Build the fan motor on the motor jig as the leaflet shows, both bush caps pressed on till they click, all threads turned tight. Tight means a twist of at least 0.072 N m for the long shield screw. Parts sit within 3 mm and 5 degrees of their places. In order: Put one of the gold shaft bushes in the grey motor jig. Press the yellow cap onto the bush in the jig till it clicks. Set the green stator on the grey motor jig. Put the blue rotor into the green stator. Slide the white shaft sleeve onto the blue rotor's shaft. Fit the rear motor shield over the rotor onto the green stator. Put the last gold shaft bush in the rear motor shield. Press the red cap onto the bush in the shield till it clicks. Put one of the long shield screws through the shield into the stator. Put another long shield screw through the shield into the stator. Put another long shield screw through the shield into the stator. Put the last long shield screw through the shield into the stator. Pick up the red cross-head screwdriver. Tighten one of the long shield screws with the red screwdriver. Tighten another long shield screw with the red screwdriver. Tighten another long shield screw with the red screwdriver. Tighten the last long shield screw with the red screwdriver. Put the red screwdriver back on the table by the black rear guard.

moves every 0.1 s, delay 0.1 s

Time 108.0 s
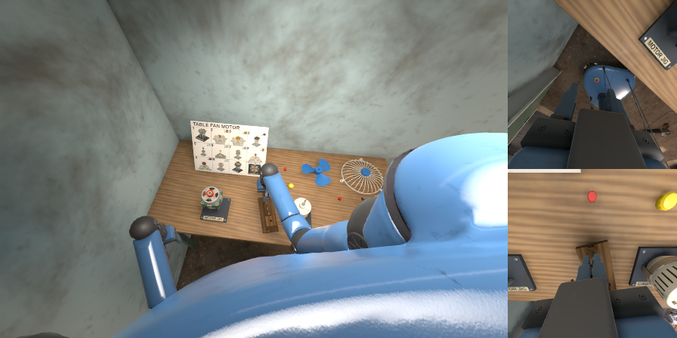C558 R516722350500600500600500507008e541653275 L414706288500600500593500536052e449653216

R492461500500499500500
R483463500499497500500
R469469501499493500500
R457474501500491500500
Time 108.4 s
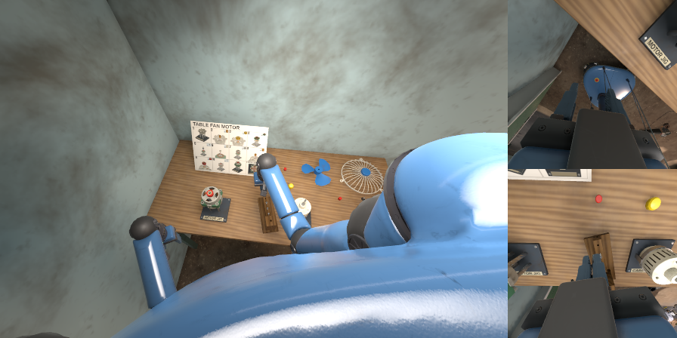C558 R510706351500600500599500510008e541653276 L414706288500600500593500536052e449653216

R450477501500490500500
R447478501500489500500
R447479500500489500500
R447478500499489501500
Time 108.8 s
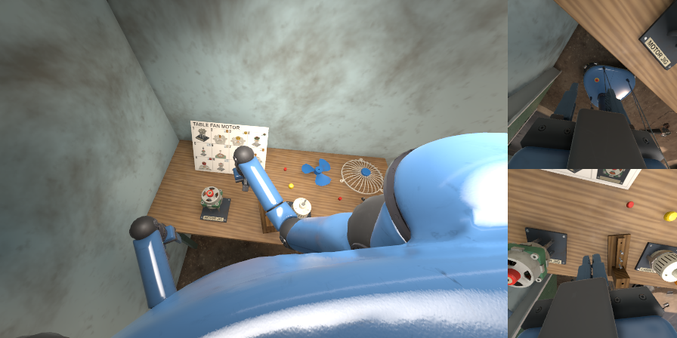C558 R488696351500600500597499526008e533650284 L414706288500600500593500536052e449653216

R447478501499489501500
R447479501500489500500
R446482501500489500500
R447485500500489501500
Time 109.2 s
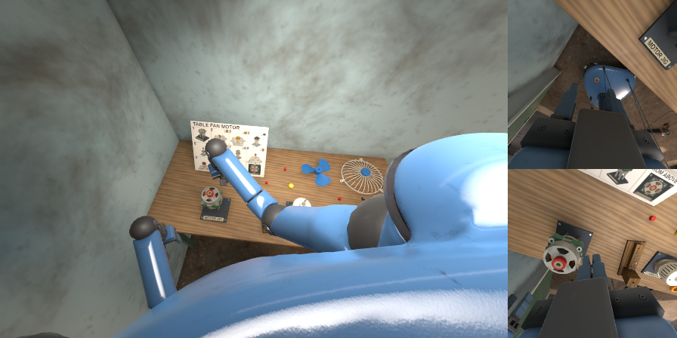C558 R464686351501600500591499542008e519644293 L414706288500600500593500536052e449653216

R450493500500490501500
R456502500500491500500
R470512500500493501500
R484519501
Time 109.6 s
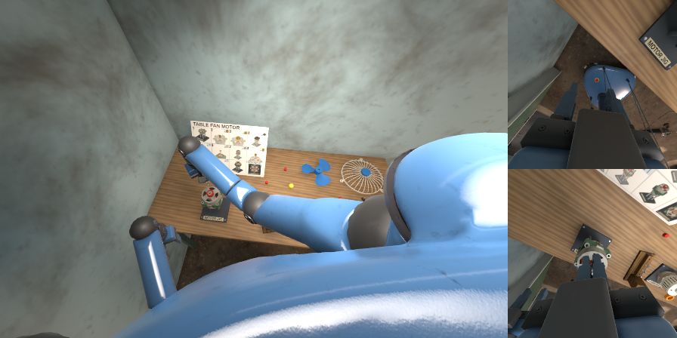C558 R443685351501600499583500555008e504635299 L414706288500600500593500536052e449653216

R494517501501499501500
R500511500
R502506500500500500500
R501503500
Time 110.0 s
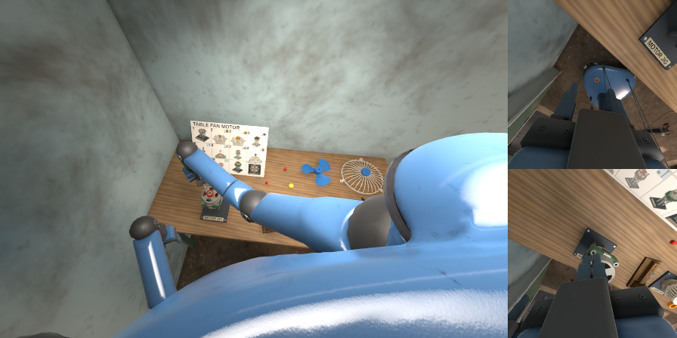C558 R440692351500600500582500557008e501633300 L414706288500600500593500536052e449653216

hold
R500501500
hold
hold
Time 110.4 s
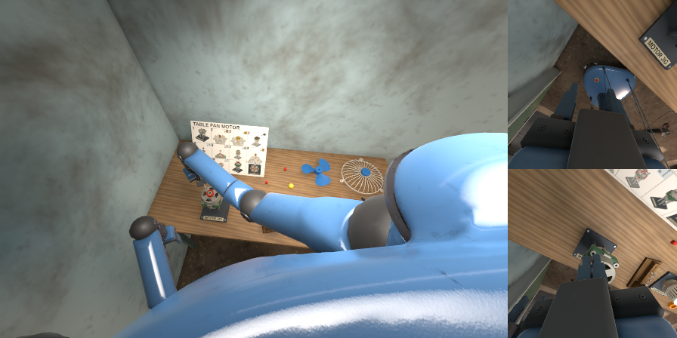C558 R440692352500600500582500557008e501633300 L414706288500600500593500536052e449653216

hold
R501501499
R501502499499500501500
R500503499
R500505500
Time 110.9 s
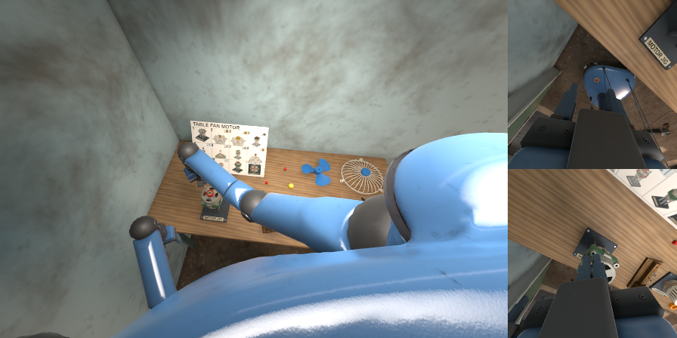C558 R440693351499600499582501557008e502633300 L414706288500600500593500536052e449653216

R500505500
R500504500
R500505500
R500505500
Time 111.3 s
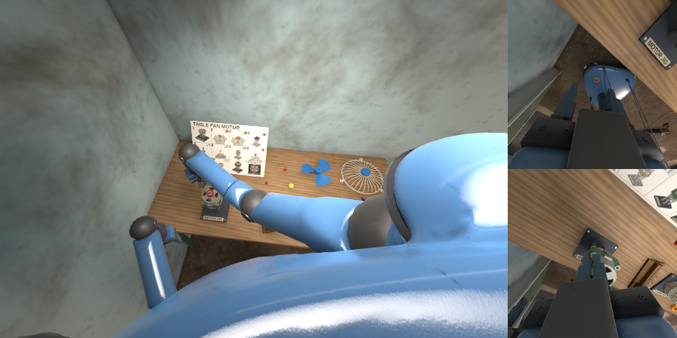C558 R440695351499600499582501557008e502633300 L414706288500600500593500536052e449653216

R500505500
R500505500
R501505500
R501505500
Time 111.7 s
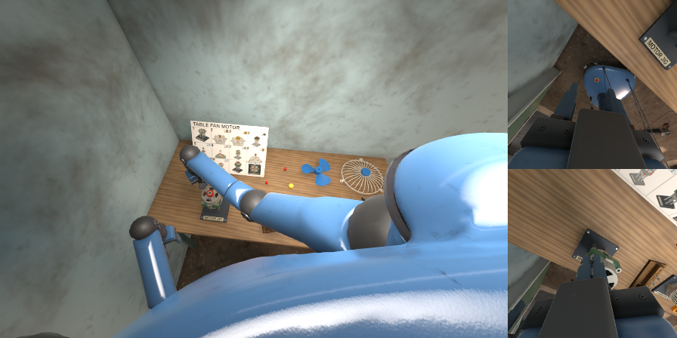C558 R440698351499600499582501557008e502633300 L414706288500600500593500536052e449653216

R500505500
R500504500
R500504499
R500505499
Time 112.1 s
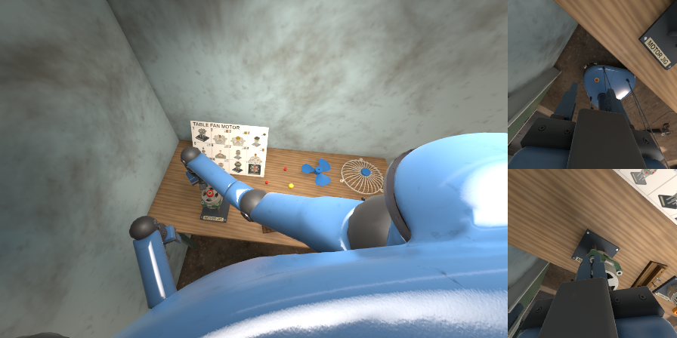C558 R441700351499600499582501557008e502633301 L414706288500600500593500536052e449653216

R500505500
R500505500
R500505500
R500505500
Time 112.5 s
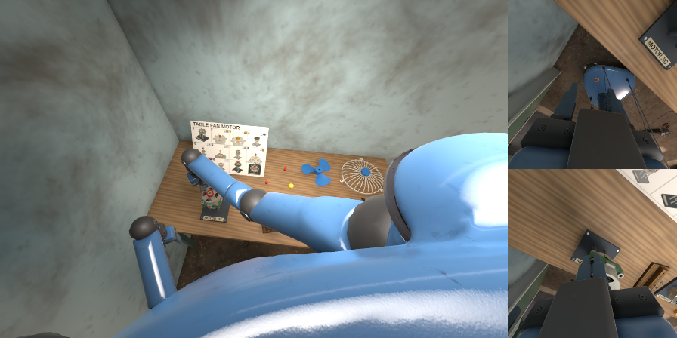C558 R441702351499600499582501557008e501632301 L414706288500600500593500536052e449653216

R500504500
R500505500
R501505500
R501500500
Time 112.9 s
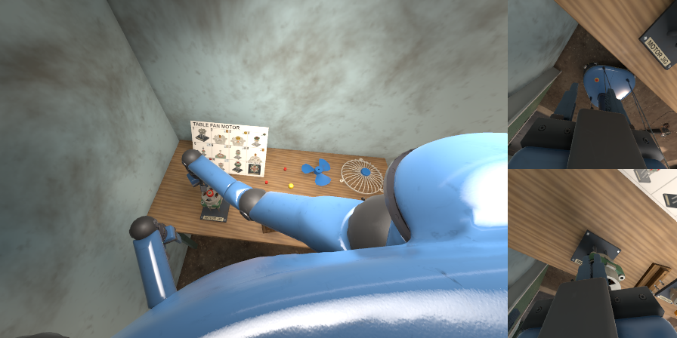C558 R440704352499600499582501557008e501632302 L414706288500600500593500536052e449654217

hold
hold
hold
hold
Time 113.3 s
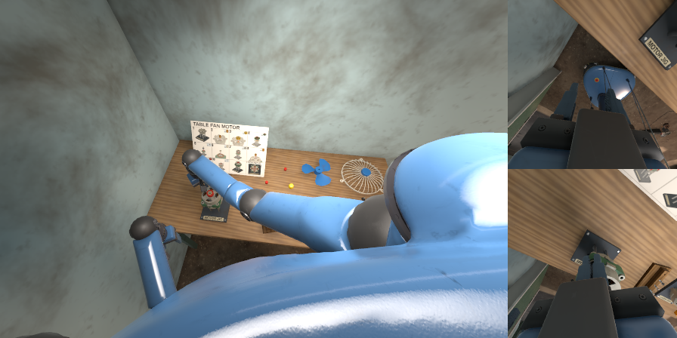C558 R441703351499600499582501557008e501632301 L414706288500600500593500536052e449653216

hold
R501500500500500500510
R501500500500500500508
hold
hold
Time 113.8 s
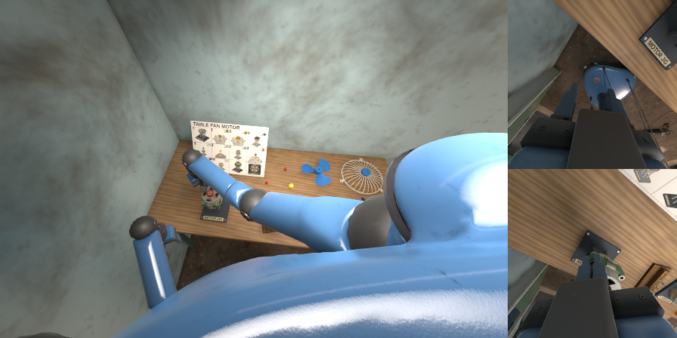C558 R441703351499600499582501557015e501632301 L414706288500600500593500536052e449653216

R500496500
R500489500
R503481499
R512474498500502500500
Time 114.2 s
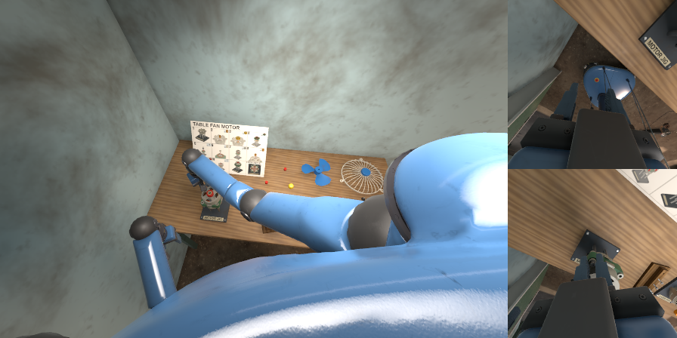C558 R441701351499600499582501557016e502633300 L414706288500600500593500536052e449653216

R524474497500505500506
R539483496500508500500
R550496495500510499500
R555510494500511499500
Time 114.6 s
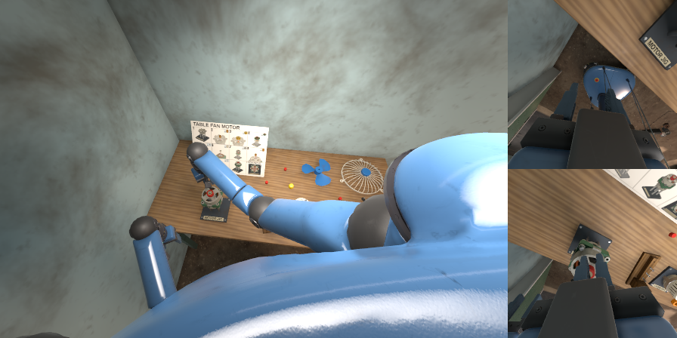C558 R451691350499600499586502551017e510639296 L415706288500600500593500536052e450653216

R556520495500511499500
R554525495500511499500
R553527494500511500500
R553528494500511500500
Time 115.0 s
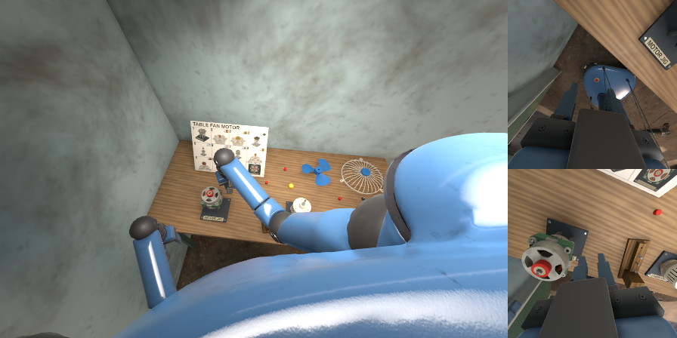C558 R475699348499600500593501536022e526648287 L414706288500600500593500536052e449653216

R553528494500511499500
R553528495500510499500
R551527495501510499500
R547526495501510499500
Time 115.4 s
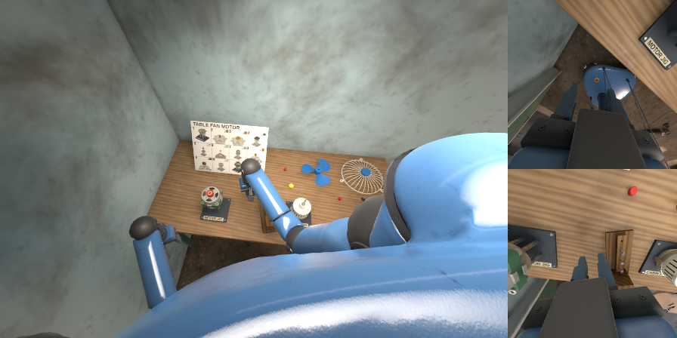C558 R499711345499600500598501520022e538653276 L414706288500600500593500536052e449653216

R537522496500508500500
R523515498500504500500
R511508499500502499500
R504503500
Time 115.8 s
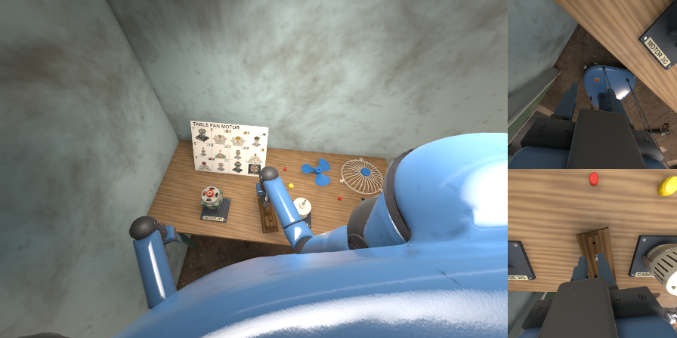C558 R515720344499600500600501509022e543654269 L414706288500600500593500536052e449653216

R502502500
hold
hold
hold
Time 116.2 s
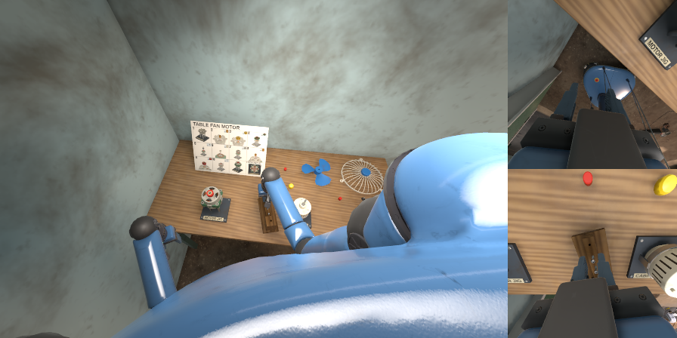C558 R517722343500600500600500507022e544654269 L414706288500600500593500536052e449653216

hold
R500500500
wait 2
R500505499500501500500
R500510499
R500511499
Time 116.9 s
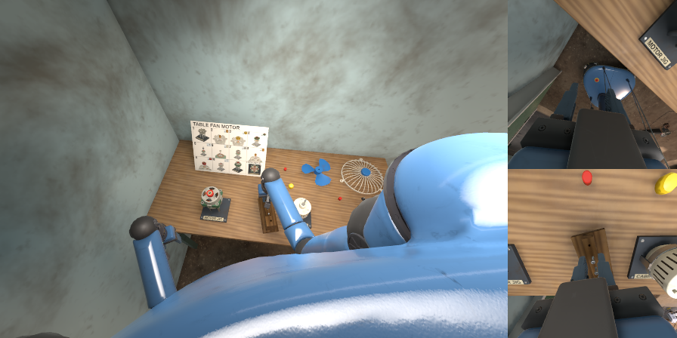C558 R517724343500600500600500507022e544654269 L414706288500600500593500536052e449653216

R499510500
hold
R500501500
hold
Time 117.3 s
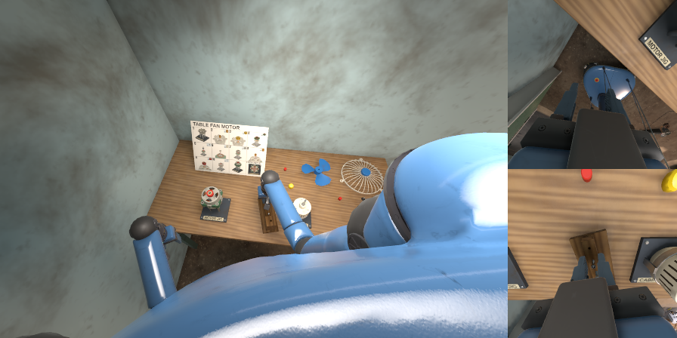C558 R517727343500600500600500507022e543654269 L414706288500600500593500536052e449653216

R500500499501500500478
hold
hold
hold
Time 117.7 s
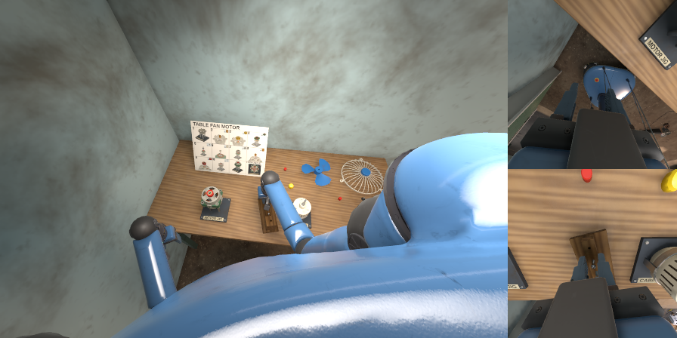C558 R517727343500600501600500507019e544654269 L414706288500600500593500536052e449653216

hold
hold
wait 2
R500492500
R500483500
